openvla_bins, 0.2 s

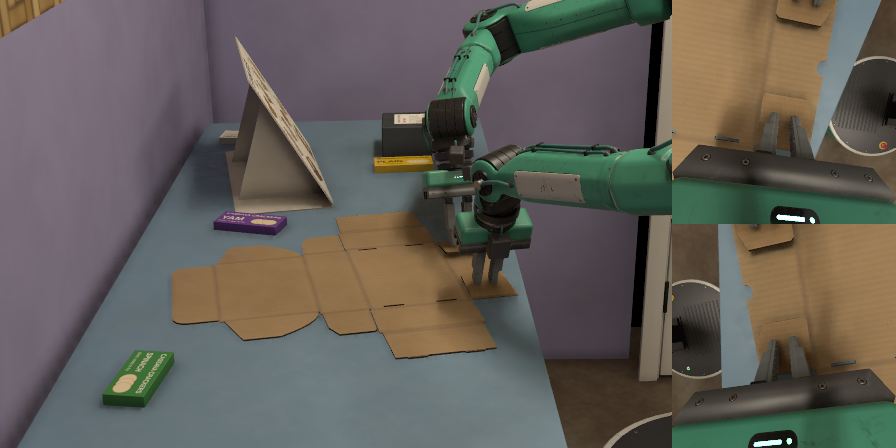R 216 25 1864, 8 100 2, -99 9 -12, 15. L 238 82 1715, -3 75 66, 99 -8 13, 15. Base. Camera 727, -4 -93 -36

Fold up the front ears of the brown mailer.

126 104 119 128 128 128 35 127 105 119 128 128 128 35 128 128 128
